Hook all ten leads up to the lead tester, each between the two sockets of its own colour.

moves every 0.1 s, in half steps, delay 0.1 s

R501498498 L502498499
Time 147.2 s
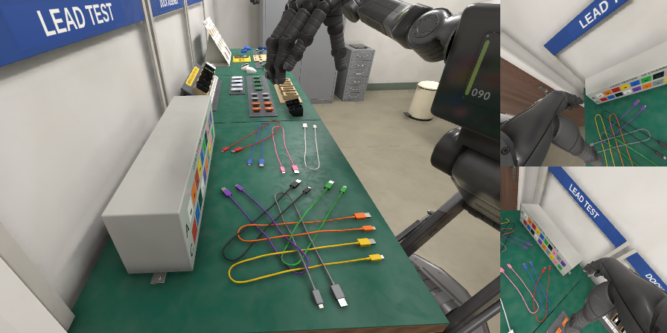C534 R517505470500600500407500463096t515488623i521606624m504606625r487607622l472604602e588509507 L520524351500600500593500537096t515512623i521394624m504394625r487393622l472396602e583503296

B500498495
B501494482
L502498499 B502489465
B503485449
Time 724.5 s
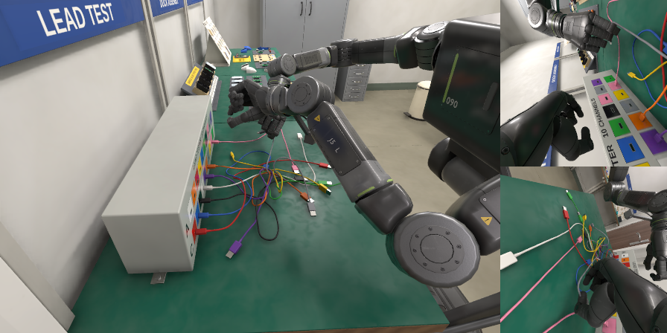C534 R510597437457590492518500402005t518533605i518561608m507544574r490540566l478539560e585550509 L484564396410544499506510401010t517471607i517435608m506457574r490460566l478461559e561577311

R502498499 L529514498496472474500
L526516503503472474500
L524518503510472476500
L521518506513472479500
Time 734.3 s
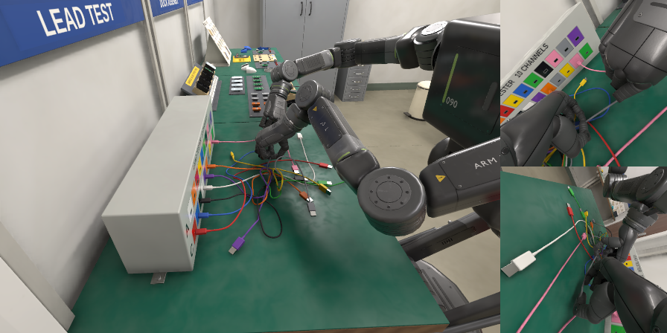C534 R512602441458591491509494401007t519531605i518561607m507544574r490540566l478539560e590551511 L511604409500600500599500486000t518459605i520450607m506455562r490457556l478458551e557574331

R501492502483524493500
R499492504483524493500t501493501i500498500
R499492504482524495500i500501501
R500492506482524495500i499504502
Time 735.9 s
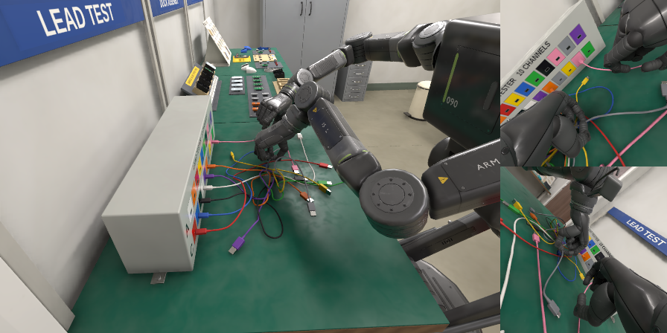C534 R510597442456586474456453423007t518531607i518562608m507544574r490540566l478539560e602548517 L511604408500600500599500487000t518459605i520450607m506455562r490457556l478458551e558574330

R501498498t500501500
hold
hold
Lt502486491i503514489m500500501r500500501
Lt501496497i501503496m500501505r500501502l501502502
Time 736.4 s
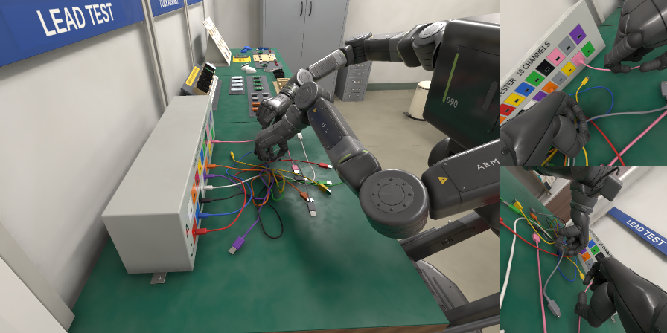C534 R510597442456586474456453423006t518532606i518562608m507544574r490540566l478539560e602548517 L511604408500600500599500487000t518459605i520450607m506455562r490457556l478458551e558574330

Lt499508501i498489500m500502506r500502505l501503506
Lt499513503i498485501m500501507r500502508l501502507
Lt499514503i497485501m500500506l500501505
Lt500507501i499492501m500500505r500501505l500500503
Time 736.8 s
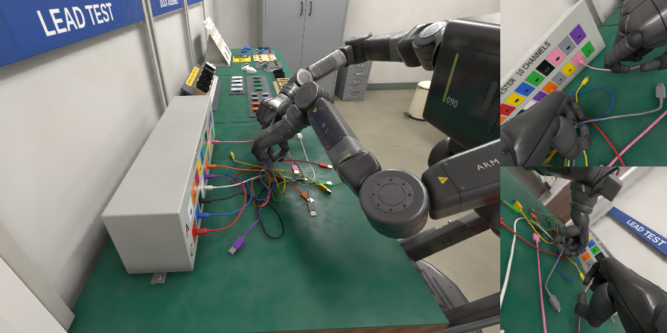C534 R510597442456586474456453423006t518532606i518562608m507544574r490540566l478539560e602548517 L511604408500600500599500487006t517468606i518438607m506457570r490459563l479461557e558574330

Li500498500r500500502
Lt500499499i500501500m500500502r500500501
hold
hold
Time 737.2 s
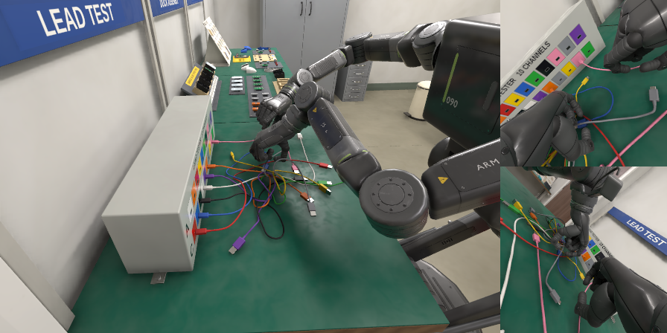C534 R510597442456586474456453423006t518532606i518562608m507544574r490540566l478539560e602548517 L511604408500600500599500487012t517472607i517434608m506457574r490460566l479461559e558574330

L501494498
L501488498
L501482498
L502480499
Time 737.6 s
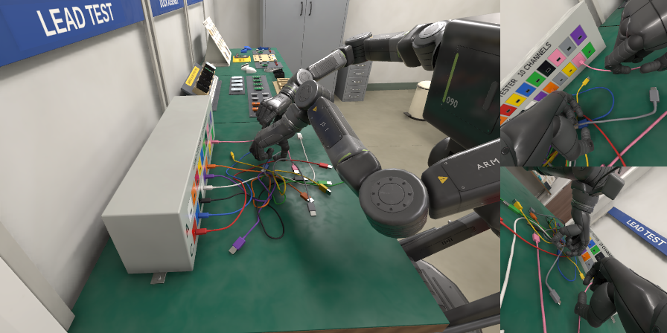C534 R510597442456586473456453423006t518532606i518562608m507544574r490540566l478539560e602548517 L511603408500600500599500487012t517472606i517434608m506457574r490460566l479461559e557574330

L502482499
hold
hold
hold
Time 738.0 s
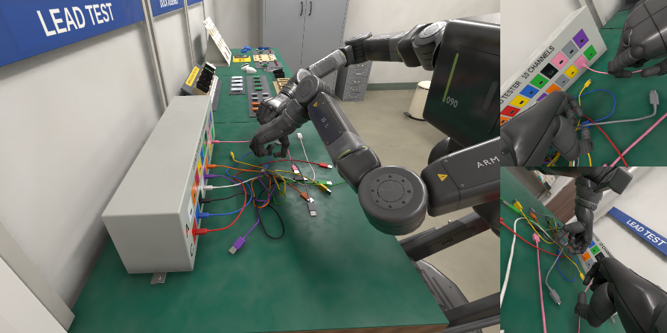C534 R510597442456586473456453423006t518532606i518562608m507544574r490540566l478539560e602548517 L511600408500600500599500487012t517472606i517434608m506457574r490460566l479461559e557573331

L500476485496508501500t500499500i500502500
L496454472492516502500t500497499i500503499m500500499
L492438461487524506500t500499500i500501500m499500500
L490436459484528509500t500497499i500503499m500500499
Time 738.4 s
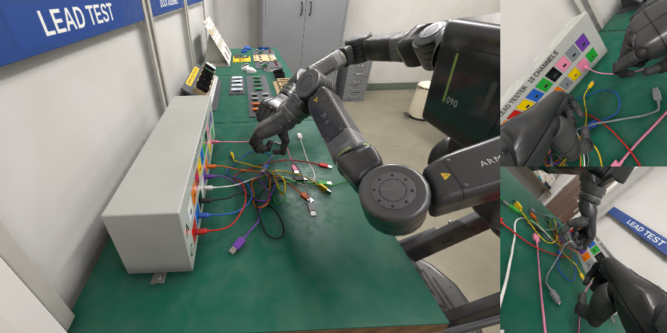C534 R510597442456586473456453423006t518532606i518562608m507544574r490540566l478539560e602548517 L510595405499600497598500480009t517470606i518436607m506457574r490460566l479461559e556571328

L489442464483530512500t500500501i500500501m500500501
L487454472481530514500e485460471
L488468481482530516500e488466474
L487474485482530518500t500501500
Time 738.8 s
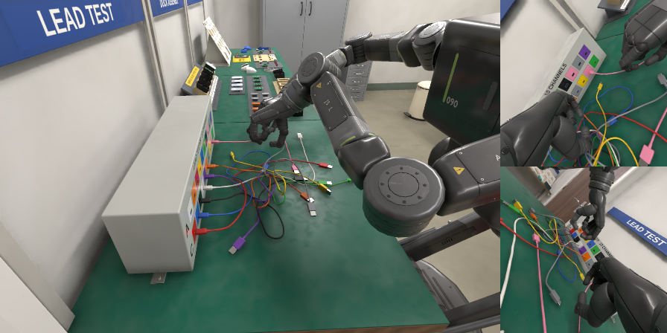C534 R510597442456586473456453423006t518532606i518562608m507544574r490540566l478539560e602548517 L507585398488598485592505460009t517470607i518436608m506457574r490460566l479461559e552563322

L490478486483528520500
R501496498 L488478487483528520500
L488478487483528520500
L488480487483528520500
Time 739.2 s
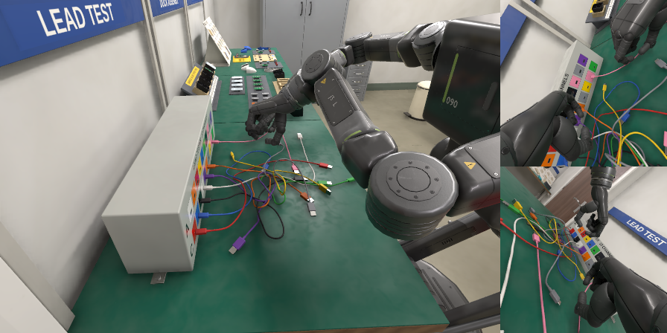C534 R510597442456586473456453423006t518532606i518562608m507544574r490540566l478539560e602548517 L503580395472593477581510442009t517471606i518436608m506457574r490460566l479461559e551559317

L490480486483528520500
L488480487483528520500
L488478487483528520500
L488478487483528520500
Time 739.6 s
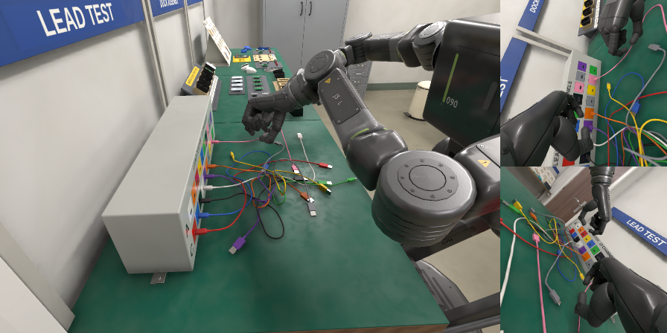C534 R510597442456586474456453423006t518532606i518562608m507544574r490540566l478539560e602548517 L500576393455585474566512426009t517471606i518436608m506457574r490460566l479461559e551555312

L490478486483528520500
L490480486482528518500
R495496491506504498500 L490482488482526518500
R489494485511510495500 L490482488484524517500
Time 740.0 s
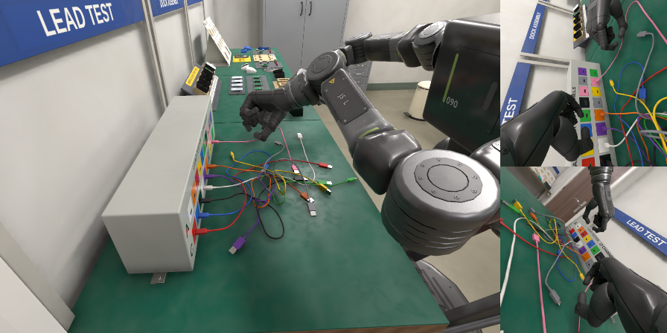C534 R510597442456586474456454423006t518532606i518562608m507544574r490540566l478539560e602548517 L497572390439575474549509413009t517471606i518436608m506457574r490460566l479461559e551552306

R483490480515512493500 L490482488486524517500
R481488479516514491500 L490484488488522516500e505480474
R477488478518518490500 L489484491490522516500
R470488476522522489500 L485482492491524517500
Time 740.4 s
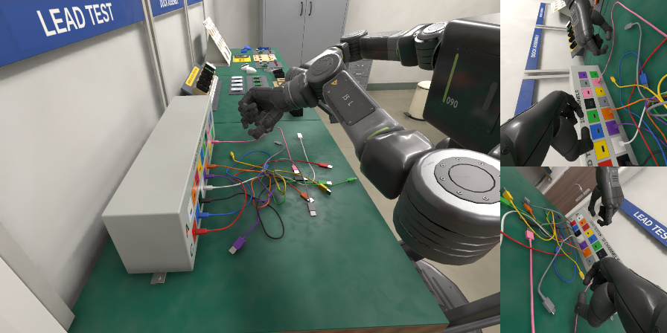C534 R506596438459590486447464423006t518532606i518562608m507544574r490540566l478539560e596545515 L494569389427565478534506406009t517471606i518436608m506457574r490460566l479461559e552548301

R465486473526526488500 L479480494494526521500
R464484469528526487500 L474480497499526525500
R464484469528526487500 L470480503504526528500
R465486469526528488500 L469482507508526527500
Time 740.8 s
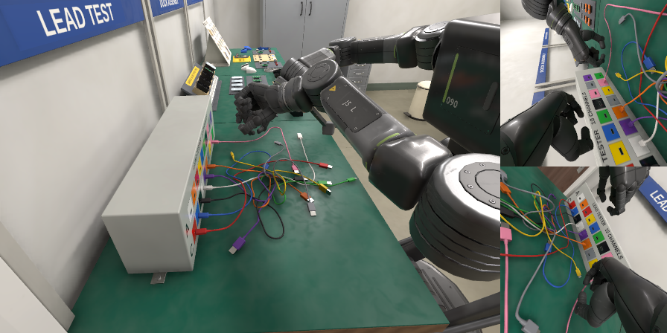C534 R500594434466594508433482428006t518532606i518562608m507544574r490540566l478539560e584549509 L489565389415552490516506401009t517471606i518436608m506457574r490460566l479461559e554546296

R465490467524530489500 L465482509511526528500
R466498462522532491500 L463482509513524528500
R465504460519534494500 L463482509514524527500
R466510458514536498500 L466482510514526527500
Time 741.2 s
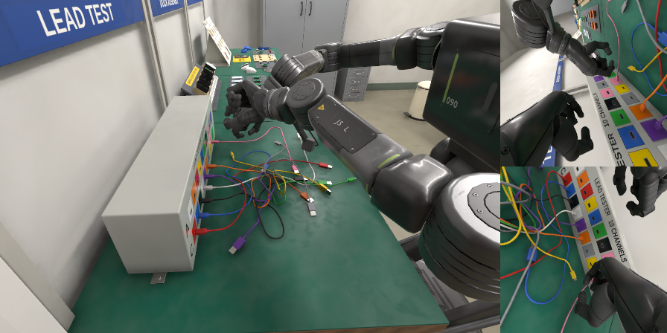C534 R493593429476593527420496440006t518532606i518562608m507544574r490540566l478539560e568551496 L482561391408538506499513401009t517471606i518436608m506457574r490460566l479461559e556550293

R466514458509538502500 L466482510513526528500
R471516459507536502500 L466482510513526528500
R474516464507532502500 L466482510514524527500
R481512470505524503500 L467484510514522525500
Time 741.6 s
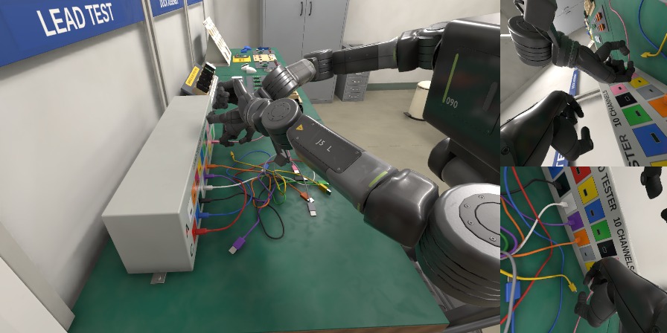C534 R486597420486591539406501465006t518532606i518562608m507544574r490540566l478539560e556554480 L473557394405517527477520405009t517471606i518436608m506457575r490460566l479461559e557554293

R485508479503518503500e479500458 L470486511511520524500
R493502490 L477486507508516520500
R499498496 L485488507507512515500
hold
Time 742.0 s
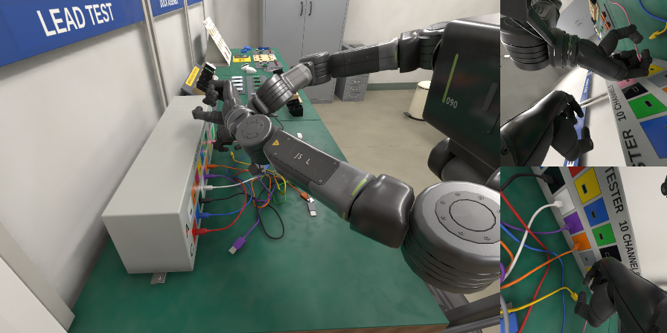C534 R483598417489590542403500475006t518532606i518562608m507544574r490540566l478539560e552555472 L467554397408500539462522410009t517471606i518436608m506457575r490460566l479461559e555556298

hold
L502498499500502500500
hold
hold
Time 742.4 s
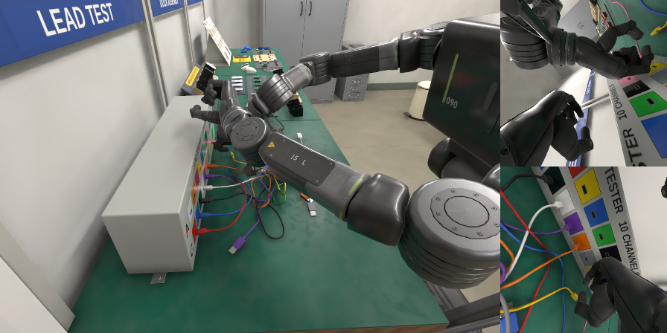C534 R483598417489590542403500475006t518532606i518562608m507544574r490540566l478539560e552555471 L467554397409498542459523412009t517471606i518436608m506457574r490460566l479461559e555557300

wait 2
R502510506500508500500
R501522510500512500500
R501528510500514500500
R502524508500510500500
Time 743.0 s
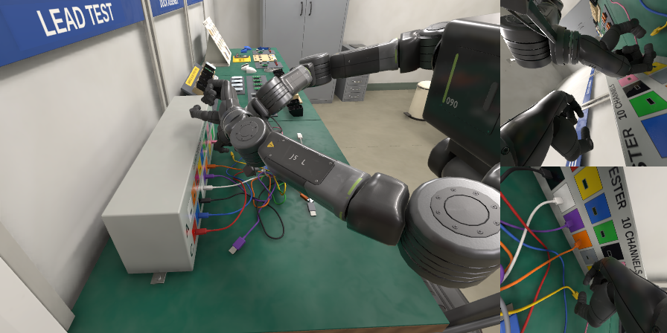C534 R483600418491590543402500478006t518532606i518562608m507544574r490540566l478539560e552556471 L467554397409498542459523412009t517471606i518436608m506457575r490460566l479461559e555556300

R504520505
R503516503
R501514502
R500514500
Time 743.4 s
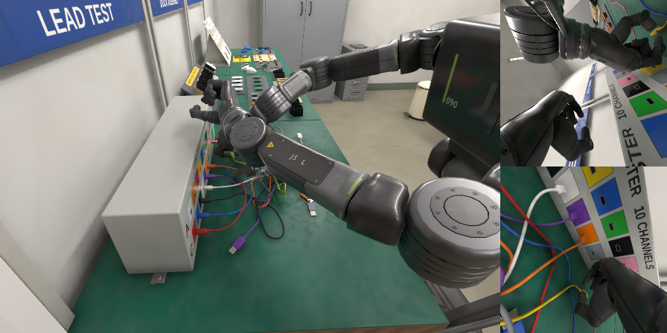C534 R484605419493590543401500483006t518532606i518562608m507544574r490540566l478539560e553558470 L467554397409498542459523412009t517471606i518436608m506457575r490460566l479461559e555556300

hold
R502502499
hold
hold
Rt500504500i501495500
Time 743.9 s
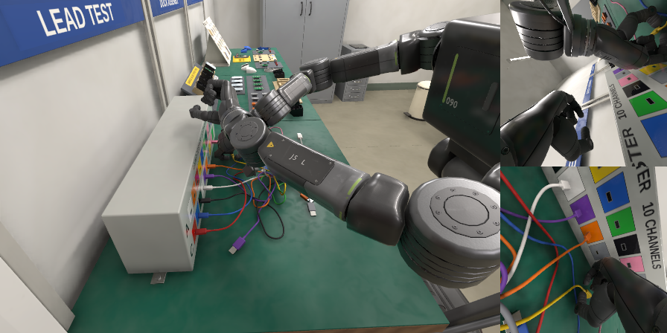C534 R483607419493590543401500483006t518532606i518562608m507544574r490540566l478539560e553559470 L467554397409498542459523412009t517471606i518436608m506457574r490460566l479461559e555556300

hold
Ri501495500
Rt500502500i500495500
Ri500495500
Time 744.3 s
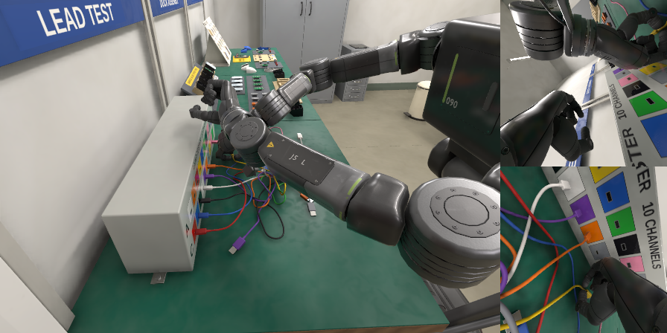C534 R483607419493590543401500483000t518536606i519557608m507544574r490540566l478539560e553559470 L467554397409498542459523412009t517471606i518436608m506457574r490460566l479461559e555556300

Rt500502500i501495500
Rt500503500i501495499
Rt500504500i501495499
Rt500505500i501495498
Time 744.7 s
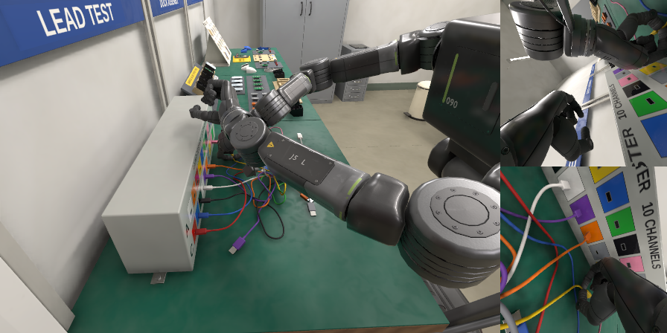C534 R483607419493590543401500483000t518538607i519552609m507544574r490540566l478539560e553559470 L467554397409498542459523412009t517471606i518436608m506457574r490460566l479461559e555556300

Rt500500499i500499499
Rt500503498i500496497m500500499r500500499l501500499
Rm500500497r500500497l501500497
hold
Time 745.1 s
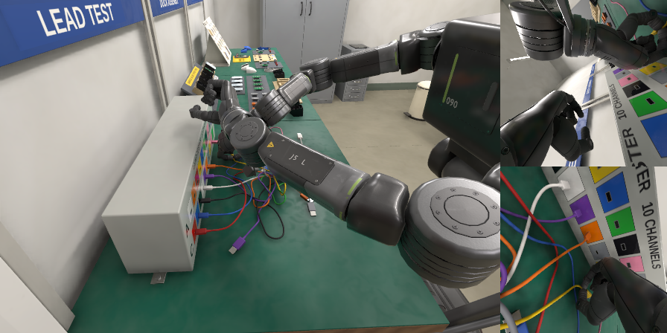C534 R483607419493590543401500483000t518538607i519552608m507544573r490540565l479539559e553559470 L467554397409498542459523412009t517471606i518436608m506457575r490460566l479461559e555556300

Rm500500497r500500497
Rm500500497r500501498l500501498
R502498501r500501498
hold
R501498504
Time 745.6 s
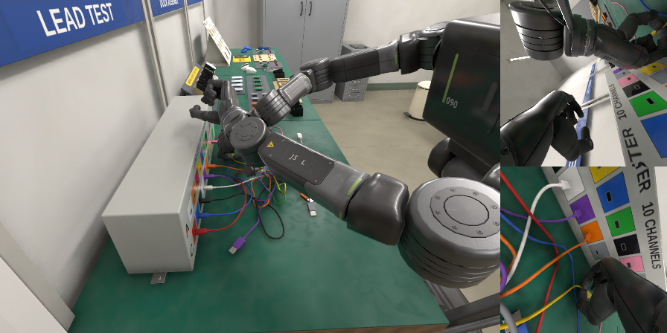C534 R483607419493590543401500483000t518538607i519552608m507544569r490541562l479540556e553559470 L467554397409498542459523412009t517471606i518436608m506457575r490460566l479461559e555556300

hold
hold
R501498502
hold
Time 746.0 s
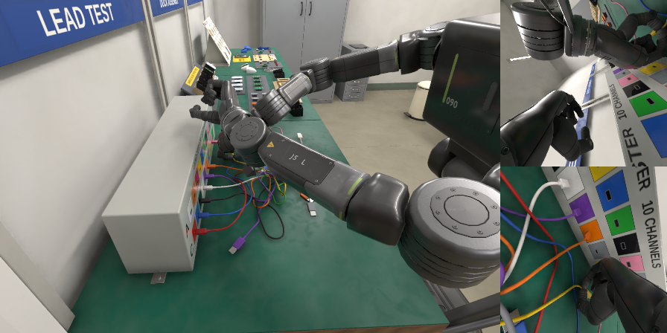C534 R483607420493590543401500483000t518538607i519552608m507544569r490541561l479540555e553559471 L467554397409498542459523412009t517471606i518436608m506457574r490460566l479461559e555556300

hold
hold
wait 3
R500500500500498500500
R498502501500494500500
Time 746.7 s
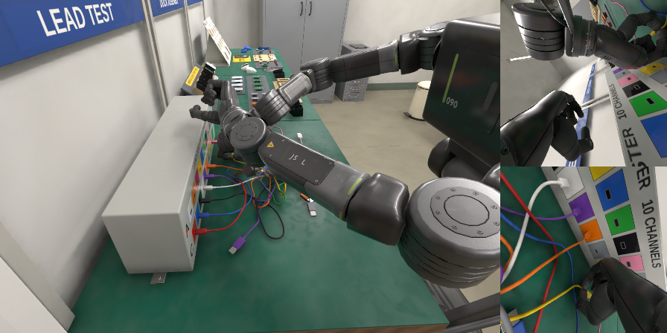C534 R483607420493590543401500483000t518538607i519552608m507544569r490541561l479540555e553559471 L467554397409498542459523412009t517471606i518436608m506457575r490460566l479461559e555556300

R498502499500490500500
R496502499500486500500m500500499
R495502497500482500500t500504498i501497498r500501499l500500499
R495502497500480500500i501496498m500500498r500501498
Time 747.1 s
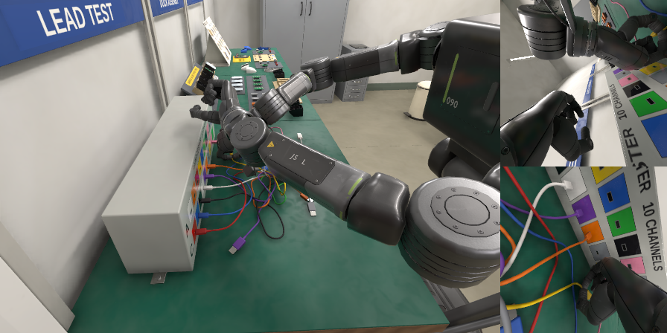C534 R482608420490590542403500476000t518539606i519550608m507544568r490541561l478540555e554559472 L467554397409498542459523412009t517471606i518436608m506457575r490460566l479461559e555556300

R495502497500480500500t500504498m500500498r500501498l500501498
R498502499500484500500t500505498m500500497r500501497
R499502498500490500500i501496497l501501498
Rm500501498r500501498l500501498
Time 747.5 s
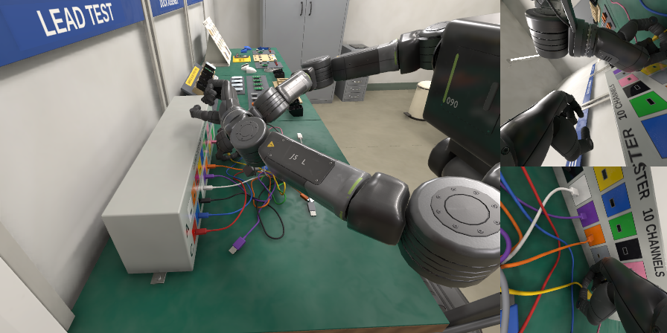C534 R481608420485590541407500464000t518539606i520550607m507544565r490542558l478541553e555559474 L467554397409498542459523412009t517471606i518436608m506457574r490460566l479461559e555556300

Rm500501498r500501498
hold
Ri499496498
hold
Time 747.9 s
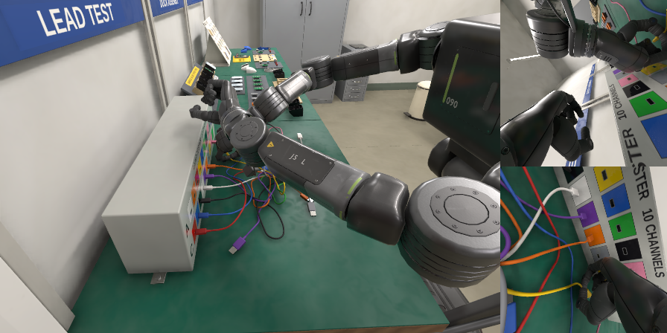C534 R481608420484590541407500464000t519540606i521550607m507545563r490543556l478542551e555558475 L467554397409498542459523412009t517471606i518436608m506457575r490460566l479461559e555556300

hold
hold
R502490501t500507496i501493496
R502480501500498500500t502517490i503485489m500499502r500499502l501499501
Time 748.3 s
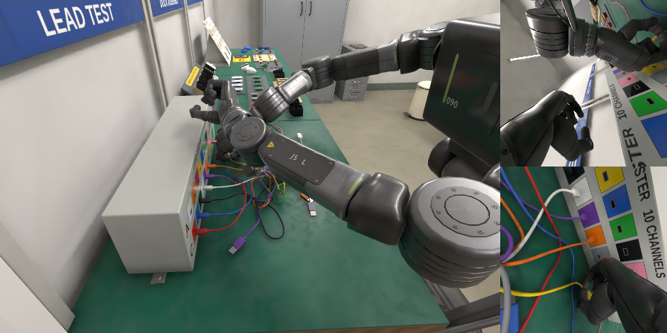C534 R481608419484590541407500463000t518540606i519550607m507545563r490543556l478542551e555559475 L467554397409498542459523412009t517471606i518436608m506457574r490460566l479461559e555556300

R501478502501492502500t504525481i505478480r500499501
R502486499501486502500t504523484i504479482m499500500r500500499l501500500e502486514
R504492499500480500500t503519487i504482486m500501498l500501498
R504492499500476500500t502515490i503485489
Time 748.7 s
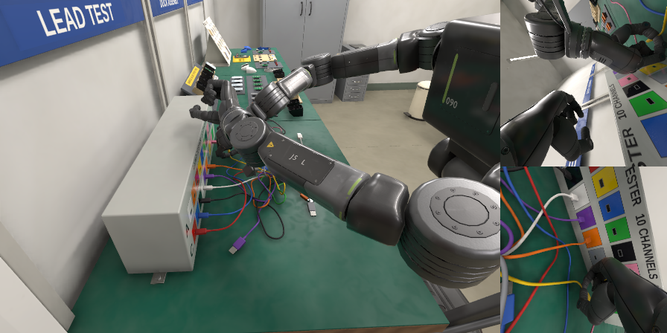C534 R481605420481590540410500457000t517539606i519551608m506544564r490543557l479542552e555557477 L467554397409498542459523412009t517471606i518436608m506457574r490460566l479461559e555556300

R502492501500474500500
R502492501501474502500
R502492501500476500500
R504494499500476500500
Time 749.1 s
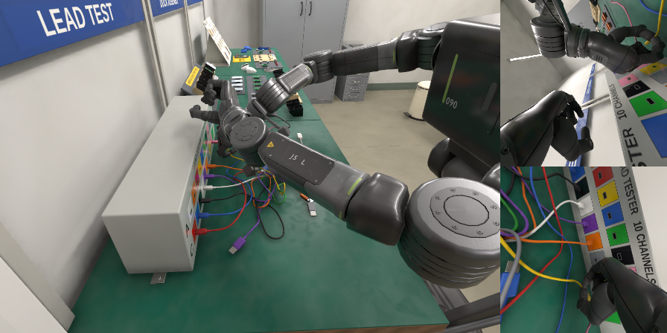C534 R481604420474590536418500442000t517539606i519551608m507545563r490543556l478542550e557555481 L467554397409498542459523412009t517471606i518436608m506457574r490460566l479461559e555556300

R504494501500476500500
R504494501501476502500
R502492501501474502500
R502492499500474500500
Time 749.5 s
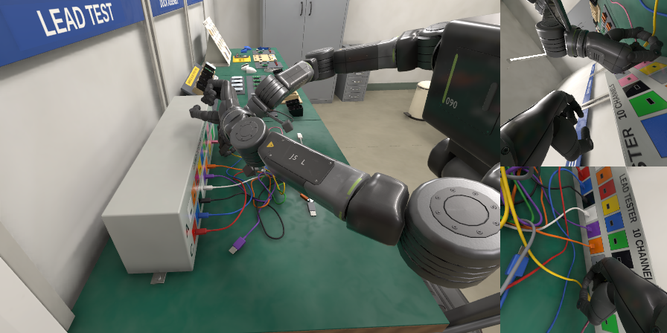C534 R481603420468589532429500429000t517539606i519551608m507545563r490543556l478542550e559554485 L467554397409498542459523412009t517471606i518436608m506457574r490460566l479461559e555556300

R502492499500476500500
R502492501500476500500l500500501
R504492501500476500500
R504492501500476500500
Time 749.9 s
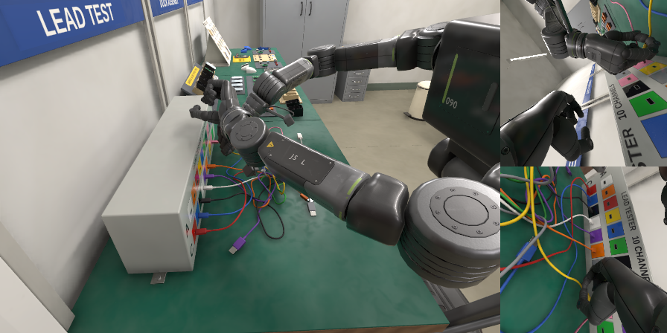C534 R481602420463589526442500418000t517539606i519551608m507545563r490543556l478542551e561552488 L467554397409498542459523412009t517471606i518436608m506457575r490460566l479461559e555556300

R502494499501476502500
R502494499501476502500
R502496499501474502500
R502496499500474500500e499486502
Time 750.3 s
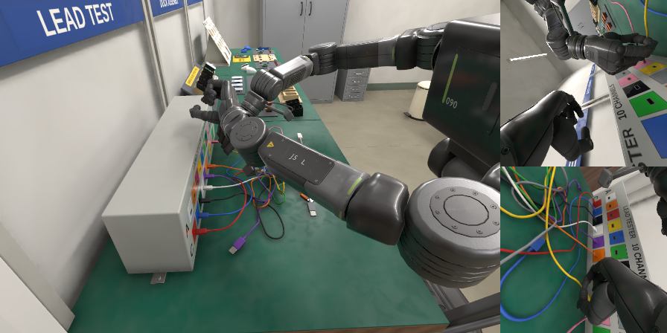C534 R481601420459589520457500410000t517539606i519551608m507545563r490543556l478542551e562551490 L467554397409498542459523412009t517471606i518436608m506457574r490460566l479461559e555556300

R501496498500476500500
R499494498501476502500
R501496498501476502500
R502496499501474502500
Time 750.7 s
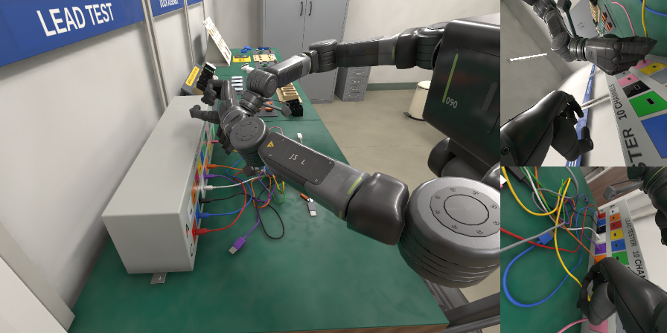C534 R480601419455589512473500404000t517539606i519551608m507545563r490543556l478542551e562549490 L467554397409498542459523412009t517471606i518436608m506457574r490460566l479461559e555556300

R501496498501474502500
R501498498501474502500
R501498498500476500500
R502496499500476500500
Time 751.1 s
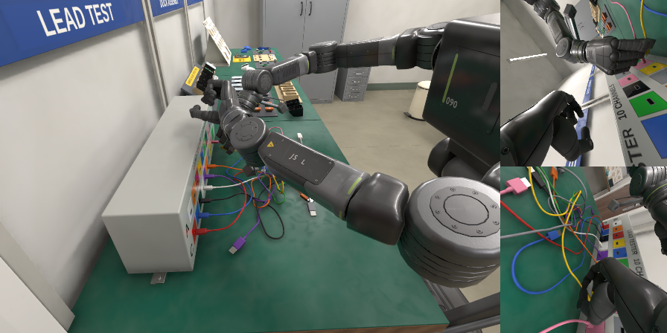C534 R480601419453588504490500400000t517539606i519551608m507545563r490543556l478542551e562549490 L467554397409498542459523412009t517471606i518436608m506457575r490460566l479461559e555556300

R502496499501480502500
R501496498501484502500
R501498498500490500500
R501496498500496500500
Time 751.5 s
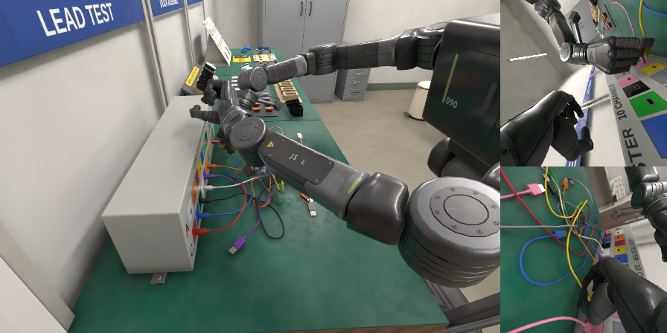C534 R480600419452588498503500400000t517539606i519551608m507545563r490543556l478542551e562551489 L467554397409498542459523412009t517471606i518436608m506457574r490460566l479461559e555556300

hold
hold
hold
hold
Le498488499
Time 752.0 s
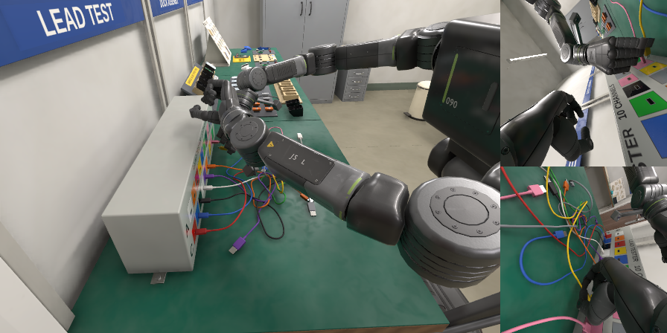C534 R480600419452588498504500400000t517539606i519551608m507545563r490543556l478542551e562551489 L467554397409498542459523412009t517471606i518436608m506457574r490460566l479461559e555556300

Le495478497
Le493472498
Le493470498
Le493466498
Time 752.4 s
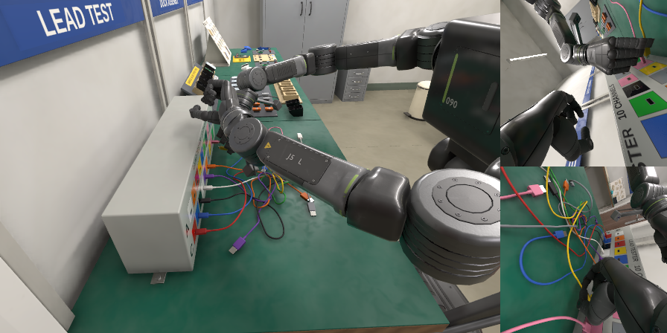C534 R480600419452588498504500400000t517539606i519551608m507545563r490543556l478542551e562551489 L467554397409498542459523412009t517471606i518436608m506457575r490460566l479461559e554553299

Le492464500
Le492462502
Le493460504
Le492456507
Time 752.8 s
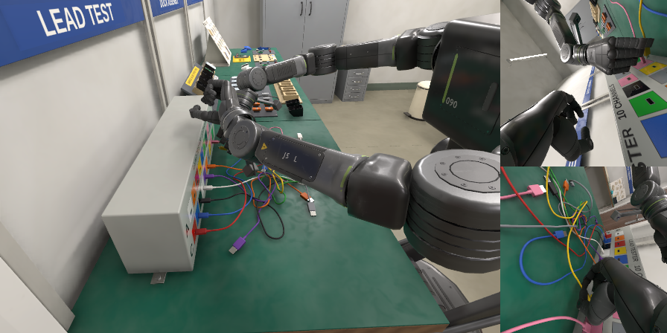C534 R480600419452588498504500400000t517539606i519551608m507545563r490543556l478542551e562551489 L467554397409498542459522412009t517471606i518436608m506457575r490460566l479461559e553546299

Le492452509
Le494458508
L501496498
hold
